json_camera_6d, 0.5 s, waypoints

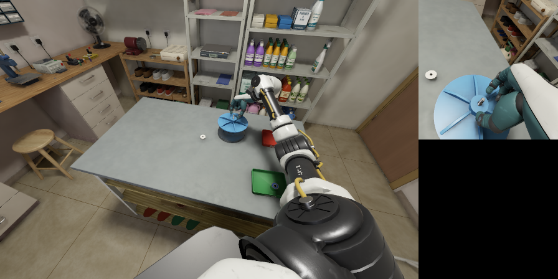R 137 -134 795, -25 78 57, -58 -60 56, 22, tips 15 21 124, 15 73 125, 6 43 73, -10 40 65, -21 39 59. Base. Head -33 45. Camera 1460, 1 -69 -73
{"arm": {"position": [0.137, -0.134, 0.795], "rotation": [-0.778, 0.188, -0.600, -0.576, -0.596, 0.559], "gripper": 0.022, "thumb": [0.015, 0.021, 0.124], "index": [0.015, 0.073, 0.125], "middle": [0.006, 0.043, 0.073], "ring": [-0.010, 0.040, 0.065], "little": [-0.021, 0.039, 0.059]}, "base": [0.000, 0.000, 0.000], "head": [-0.576, 0.784]}

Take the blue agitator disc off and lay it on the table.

{"arm": {"position": [0.131, -0.113, 0.811], "rotation": [-0.801, 0.167, -0.575, -0.540, -0.618, 0.572], "gripper": 0.028, "thumb": [0.015, 0.017, 0.124], "index": [0.015, 0.076, 0.125], "middle": [0.006, 0.044, 0.074], "ring": [-0.010, 0.040, 0.066], "little": [-0.021, 0.039, 0.060]}, "base": [0.000, 0.000, 0.000], "head": [-0.575, 0.784]}
